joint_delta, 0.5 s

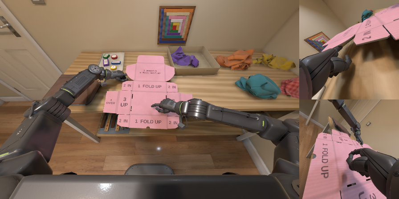R joints 52 58 -77 133 37 -37 32, 414 -61 824, 19 26 -95, 56 76 32, 0, tips 28 66 79, 24 93 102, 4 34 54, -8 32 49, -19 31 46. L joints 62 35 -63 54 120 -52 -70, 663 175 811, 17 -33 -93, -43 82 -37, 1, tips 27 -66 79, 23 -125 76, 5 -34 54, -8 -32 50, -19 -32 46. Torso joints 630. Base. Head 0 52. Camera 129 0 1293, 61 0 -79, 0 -100 0

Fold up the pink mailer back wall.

R370408595484232351711500t500500500i500500500m500499500r500500500l500500500 L500501500501500500500501t500500500i499500500m500500500r500501501l500500500 B500500500
